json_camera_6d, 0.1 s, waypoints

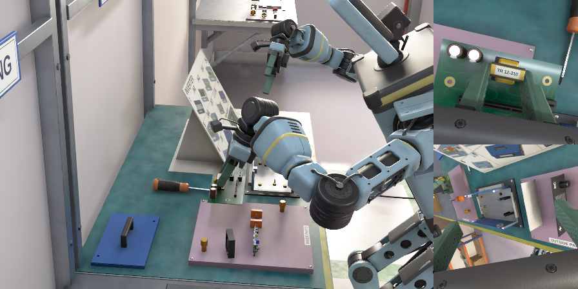R 167 -207 2154, -31 87 -37, 3 40 92, 110. L 14 87 1689, -45 80 40, 8 -41 91, 35. Base. Camera 877, 3 -91 -41
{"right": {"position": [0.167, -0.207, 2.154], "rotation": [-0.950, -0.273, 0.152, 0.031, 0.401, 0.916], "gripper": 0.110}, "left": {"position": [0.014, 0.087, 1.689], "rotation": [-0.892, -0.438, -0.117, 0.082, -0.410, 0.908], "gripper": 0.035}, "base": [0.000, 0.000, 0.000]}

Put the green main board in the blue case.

{"right": {"position": [0.167, -0.208, 2.153], "rotation": [-0.950, -0.276, 0.148, 0.027, 0.399, 0.916], "gripper": 0.110}, "left": {"position": [0.030, 0.076, 1.712], "rotation": [-0.889, -0.443, -0.114, 0.083, -0.400, 0.913], "gripper": 0.025}, "base": [0.000, 0.000, 0.000]}
